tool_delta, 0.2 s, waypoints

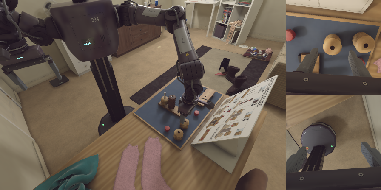R -404 266 396, 0 100 0, -90 0 -43, 110. L 173 567 419, 0 100 0, -69 0 -72, 62. Base. Camera 662, -6 68 73, 100 9 0

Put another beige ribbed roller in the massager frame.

R499500500 L499498515500501500500 B500500500
